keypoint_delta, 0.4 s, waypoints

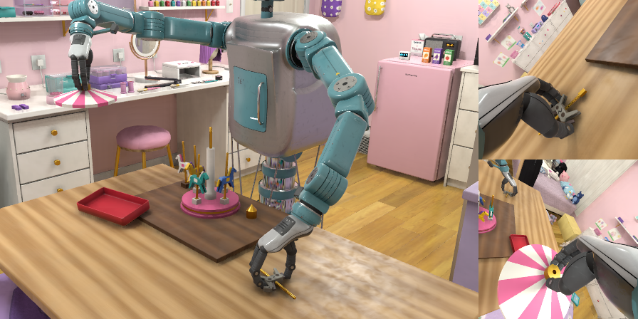R -430 271 1401, 0 100 0, -1 0 -100, 22, tips 14 24 124, 24 61 126, 7 61 126. L 85 572 910, 0 100 0, 88 0 48, 49, tips 15 -13 124, 24 -78 125, 6 -77 125. Base. Camera 587, 1 33 95, 100 -2 0

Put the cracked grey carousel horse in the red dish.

R500499500500501485500501514t502523493i498487495m499491497 L500497500485500492516501508t501482498i499510499m499509497 B500500500
